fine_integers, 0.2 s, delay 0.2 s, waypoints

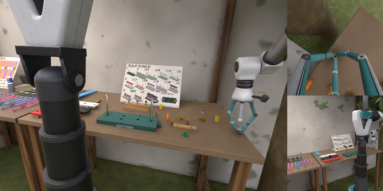R 377 -623 23, -1 -11 -99, -13 98 -11, 9, tips 0 -11 199, 10 5 199, -9 5 199. Base. Camera -311 -327 351, 93 23 -29, 25 -97 4
37735,-62297,2284,2084,-31088,1778,883,0,-1089,19891,999,514,19917,-882,534,19943,0,0,0

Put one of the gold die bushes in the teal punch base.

37748,-61942,3311,2089,-31098,1731,0,0,-190,19616,-157,-91,19437,386,-206,19374,-5,28,0
